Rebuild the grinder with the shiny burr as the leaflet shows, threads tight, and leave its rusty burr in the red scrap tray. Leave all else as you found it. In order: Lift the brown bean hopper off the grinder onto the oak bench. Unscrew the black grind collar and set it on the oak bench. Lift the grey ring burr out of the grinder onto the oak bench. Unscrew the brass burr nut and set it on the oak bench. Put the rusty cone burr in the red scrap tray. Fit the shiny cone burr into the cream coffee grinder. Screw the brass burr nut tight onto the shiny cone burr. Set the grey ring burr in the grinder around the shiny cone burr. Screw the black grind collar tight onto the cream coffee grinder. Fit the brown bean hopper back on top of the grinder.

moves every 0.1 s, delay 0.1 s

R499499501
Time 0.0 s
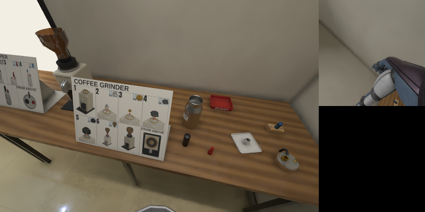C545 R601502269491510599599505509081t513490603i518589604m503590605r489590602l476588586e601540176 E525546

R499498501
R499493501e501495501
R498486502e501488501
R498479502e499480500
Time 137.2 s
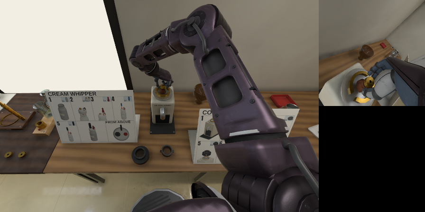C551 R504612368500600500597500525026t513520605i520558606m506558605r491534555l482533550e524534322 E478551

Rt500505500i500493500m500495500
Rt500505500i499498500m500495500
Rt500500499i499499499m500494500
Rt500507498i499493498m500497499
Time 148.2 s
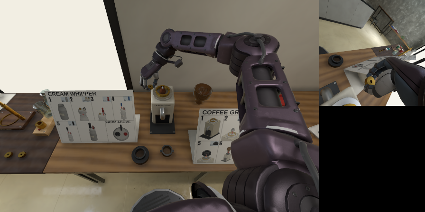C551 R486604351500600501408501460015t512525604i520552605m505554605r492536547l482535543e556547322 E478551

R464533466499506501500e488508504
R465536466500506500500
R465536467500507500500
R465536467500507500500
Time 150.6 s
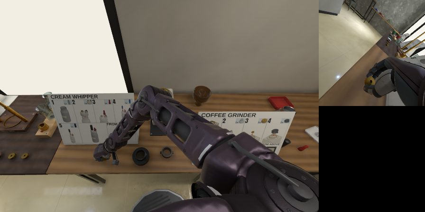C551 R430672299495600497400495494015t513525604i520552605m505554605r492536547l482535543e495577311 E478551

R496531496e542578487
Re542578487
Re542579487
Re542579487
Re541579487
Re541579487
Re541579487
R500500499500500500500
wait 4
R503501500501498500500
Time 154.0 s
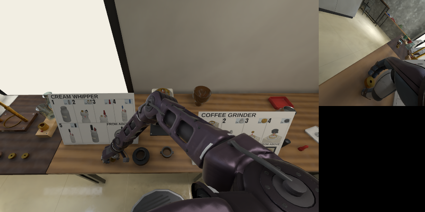C551 R438680300500600500403500476036t513515605i520563605m505564605r492534551l482533546e500583311 E478551

hold
R500499499r500500503
hold
R500497499
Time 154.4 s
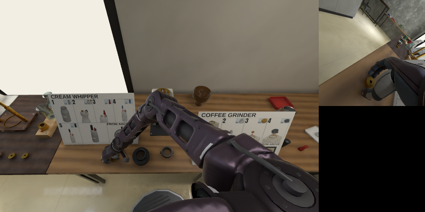C551 R438680300500600500403500476036t513515605i520564605m505564605r492534555l482532549e500583311 E478551

R500494499500498500500
R500488500500495500500
R500481500500492500500
R503473503500491500500
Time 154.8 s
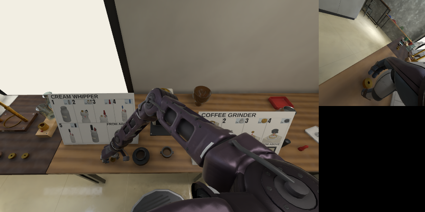C551 R438677300500600500404500472036t513515605i520564605m505564605r492534555l482532550e500581312 E478551

R508466507500492500500e513474515
R514461513500495500500e522470518
R520457519e529467520
R524456522500501500500e536467519
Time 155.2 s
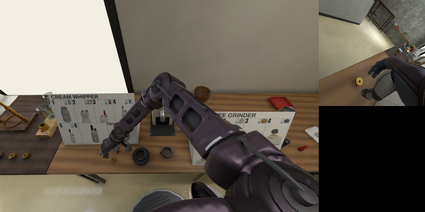C551 R443661306500600500407500463036t513515605i520564605m505564605r492534555l482532550e508567320 E478551

R526455524500502500500e540468516
R526454525500503500500e541468512
R526454524
R525455524500503499500e540472505
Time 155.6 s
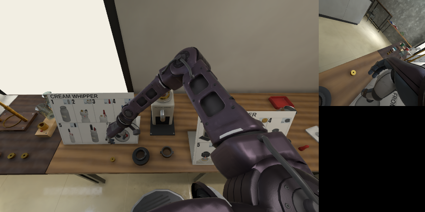C551 R453644314500600501406500466036t513515605i520564605m505564605r492534555l482532550e520556324 E478551

R525456524500503499500e538472502
R525460524500506500500e537476499
R524468522499509500500e536483497
R522475523499513500500e532486496
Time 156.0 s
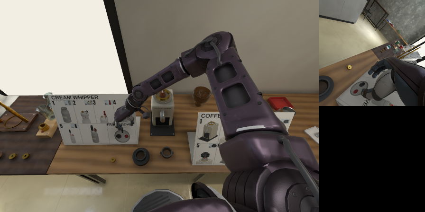C551 R464627325500600500403500474036t513515605i520564605m505564605r492534555l482532550e539545325 E478551

R520482522500516500500e526488496
R520488521500519499500e523489495
R520489520500520499500e521489494
R520489520500520500500e519490494
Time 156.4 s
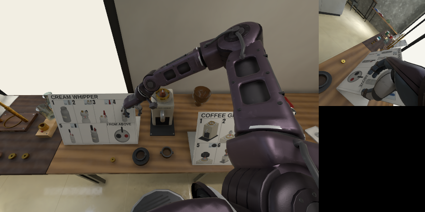C551 R471621333500600500400500495036t513515605i520564605m505564605r492534555l482532550e547541323 E478551

R520489521500520500500e518491494
R520489521500520500500e518493494
R519489520500520500500e520498494
R519489520500520500500e522503494
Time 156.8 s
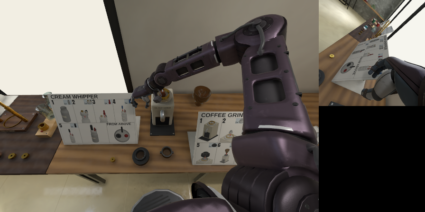C551 R480617342500600500403500523036t513515605i520564605m505564605r492534555l482532550e555538321 E478551

R519490521500520500500e524509493
R520490521500520500500e524513493
R520490521500521500500e522515493
R520489521501521499500e518511494
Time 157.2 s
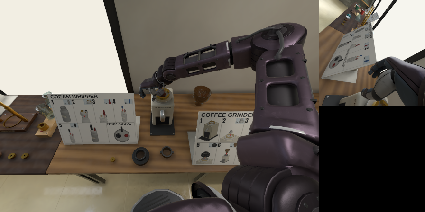C551 R489612352499600500414500552036t513515605i520564605m505564605r492534555l482532550e566541317 E478551

R520489521501520499500
R520488521500520500500
R520489521500520500500
R519491520500520500500
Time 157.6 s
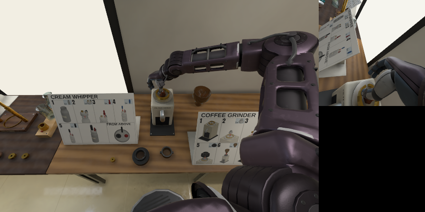C551 R497608361500600500432500574036t513515605i520564605m505564605r492534555l482532550e570543315 E478551

R517493518500520500500
R513497514500520500500
R509503510501518500500
R504507505501514499500
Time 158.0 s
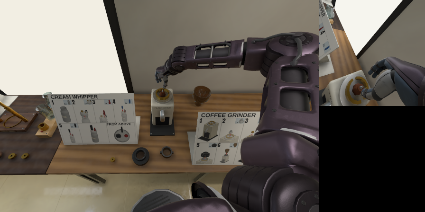C551 R503607367499600500454500589036t513515605i520564605m505564605r492534555l482532550e571543315 E478551

R501507501500510499500
R499504499500506500500
hold
hold
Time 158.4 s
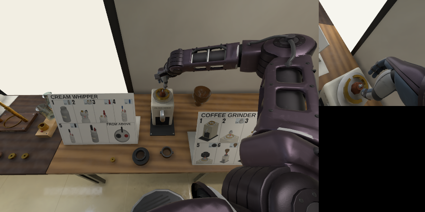C551 R504609368500600500463500593036t513515605i520564605m505564605r492534555l482532550e570544316 E478551

R500500499
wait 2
R499503498e499498500
R499508498
R499515499
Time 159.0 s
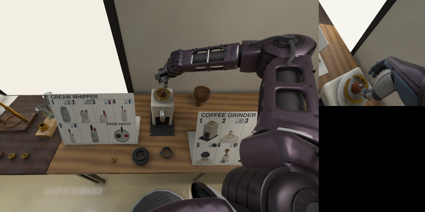C551 R504610368500600500463500593036t513515605i520564605m505564605r492534555l482532550e569544316 E478551

R500520499
R499522499
R499519499
R499513499
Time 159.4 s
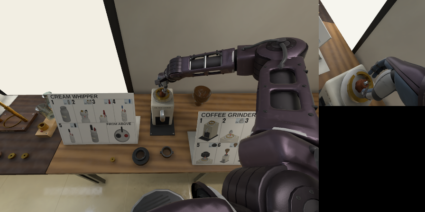C551 R504617367500600500463500593036t513515605i520564605m505564605r492534555l482532550e568547317 E478551

R499506499
R499502499
hold
hold
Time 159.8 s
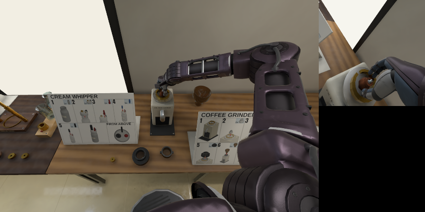C551 R504621368500600500463500593036t513515605i520564605m505564605r492534555l482532550e568549317 E478551

hold
Rt499505500i500495500m501495500
hold
Rt500505500m500495500
Rt500505500i500495500m500495500
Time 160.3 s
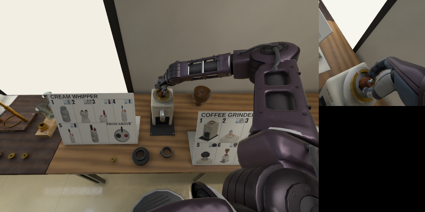C551 R504621368500600500463500593027t512520605i520559605m506559605r492534555l482532550e568549317 E478551

Rt500505500m500495500
Rt500505500i500495500m500495500
Rt500505500i500495500m500494500
Rt500505500i500495500m500494500
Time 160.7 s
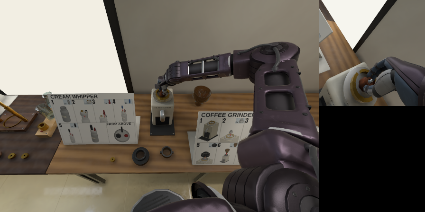C551 R504621368500600500463500593017t513524605i520554605m505554606r492534555l482532550e568549317 E478551

Rt500500499i500495500m500499500
Rt500504499i500499500m500498499
Rt501510497i499498499m500496498r500500499
Rt501515496i499496498m499493497r500500498l500500498
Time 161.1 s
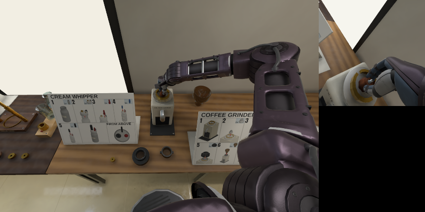C551 R504621368500600500463500593015t513525605i520552606m506552606r492534555l482532550e568549317 E478551

Rt501516495i499494498m499492497r500500497
Rl501500498
R500498499m500491496r500500498l501501498
R500495499r500500498
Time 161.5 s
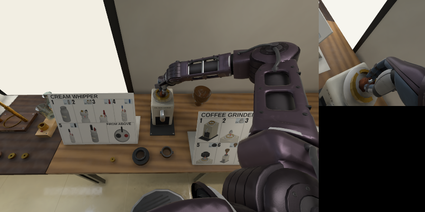C551 R504621368500600500463500593013t513526604i520552605m505553606r492534552l483533547e568549317 E478551

R500488499
R499480498r500500498l500500498
R499473498e503485497
R500469498r500500498l500500498e504482496
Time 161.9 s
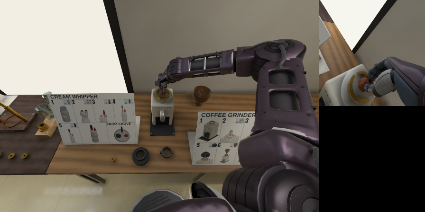C551 R504614367500600500463500593013t512527604i520552605m505553606r492534550l482533545e569546316 E478551

R500468499501500500500
R501471499502500500500
R503479501506502501500t502513496r500501499l500501499
R505488503511503502500
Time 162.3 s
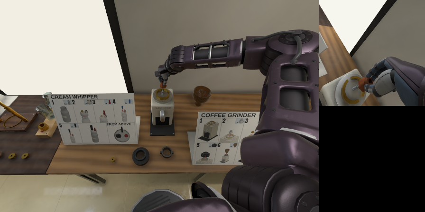C551 R504604368499600504464496593013t512527604i520552605m505553606r492534549l482534544e571542315 E478551

R507495504515503504500
R509500505517503504500
R509503506519504505500i498493497r499501499l500501499
R509504506519505505500
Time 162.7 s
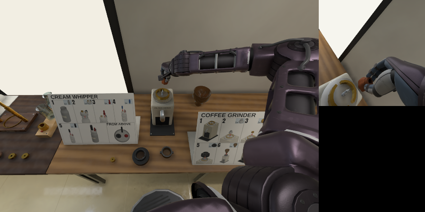C551 R508603371495596526469474591013t513527604i520552605m505552606r492535548l482534543e577547312 E478551

R509504506520504505500
R510504506520504504500
R509504506520504504500e506518496
R509504507520504505500e502517497
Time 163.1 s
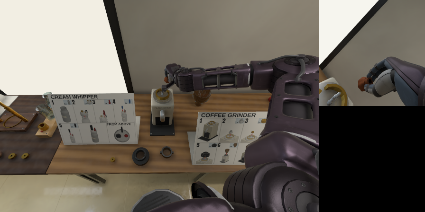C551 R512604375492585551477448583013t513526604i519552605m505552606r491535547l482535542e580554310 E478551

R508505507519504505500
R508504506517504504500
R506504504514503503500
R504501502510502502500
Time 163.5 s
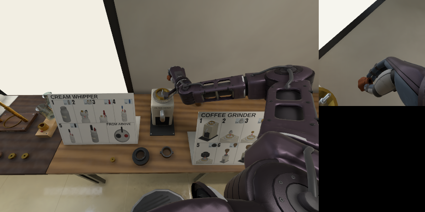C551 R515606378490572568484431571013t512526604i519552605m505552606r491535547l482535542e580560310 E478551

R502500501506501501500
hold
hold
hold
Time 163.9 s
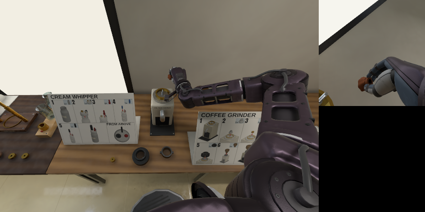C551 R516606379490567574486426566013t513526604i519552605m505552606r491535547l482535542e579563310 E478551

B500499500
B498496500
B496491500
B494485500
B492480499
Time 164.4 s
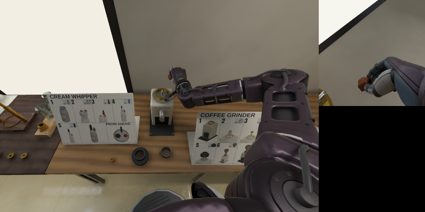C551 R516606379490567574486426566013t513526604i519552605m505552606r491535547l482535542e582563310 E478551

B490475499
B488471499
B486467500
B484463499
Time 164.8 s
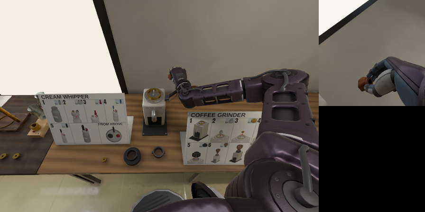C551 R516606379490567573486426566013t513526604i519552605m505552606r491535547l482535542e582563310 E478551

B483458499
B481454499
B480451499
B479449499
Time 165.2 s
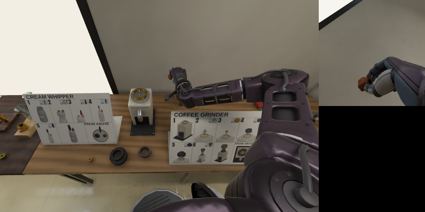C551 R516606379490567573486426566013t513526604i519552605m505552606r491535547l482535542e583563310 E478551

B478446499
B477444499
B475441499
B475441498
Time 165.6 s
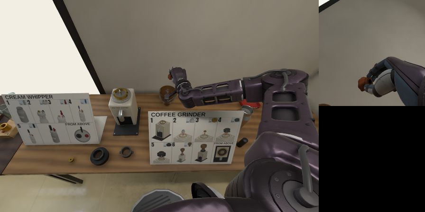C551 R516606379490567573486426566013t513526604i519552605m505552606r491535547l482535542e584563310 E478551

B475439498
B475438499
B474438499
B474437499
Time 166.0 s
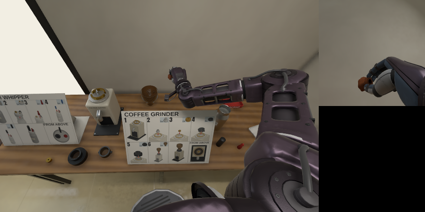C551 R516606379490567573486426566013t513526604i519552605m505552606r491535547l482535542e583563310 E478551

B474438499
B474438499
B475439498
B476441498
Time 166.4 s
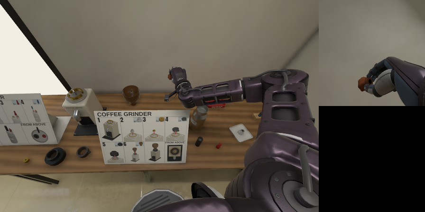C551 R516606379490567573486426566013t512526604i519552605m505552606r491535547l482535542e579563310 E478551

B477443499
B477445499
B478448499
B480451499
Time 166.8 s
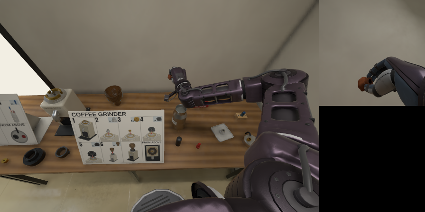C551 R515606379490567573486426566013t512526604i519552605m505552606r491535547l482535542e582563310 E478551

B482455499
B483459499
B484462499
B486466499
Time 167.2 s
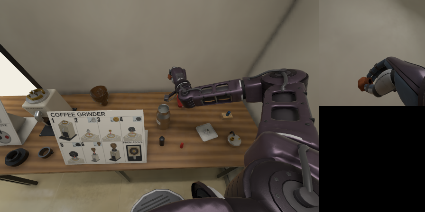C551 R515606379490567573486426566013t513526604i519552605m505552606r491535547l482535542e581563310 E478551

B488471499
B489475500
B491480500
B494485500
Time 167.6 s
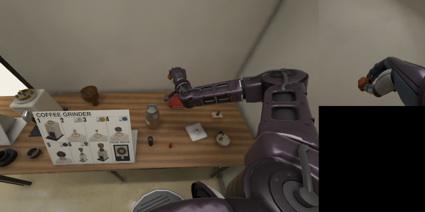C551 R515606379490567574486426566013t512526604i519552605m505552606r491535547l482535542e580563310 E478551

B496490499
hold
hold
hold
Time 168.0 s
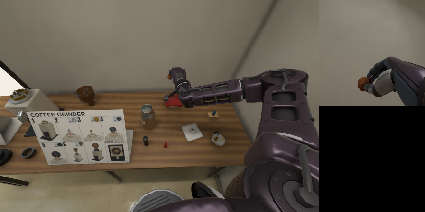C551 R515606379490567574486426566013t512526604i519552605m505552606r491535547l482535542e579563310 E478551

hold
Rt500513496i500494498r500501500
hold
hold
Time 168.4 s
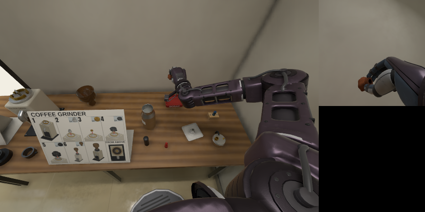C551 R516606379490567574486426566013t512526604i520551605m505552606r491536547l482535542e579563310 E478551

hold
R499500499
R500505501498500500500
R502512504496501500500
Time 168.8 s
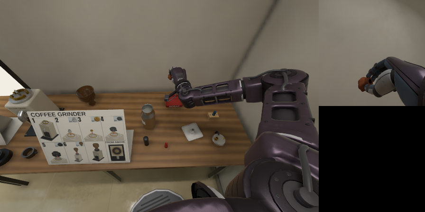C551 R516607379490567573486426566012t511526604i521551605m505552606r491536547l482535542e579563310 E478551

R504525509493502501500t503513496
R505537514489503501500
R506546517486503501500e484510509
R507551519485504501500e480512510
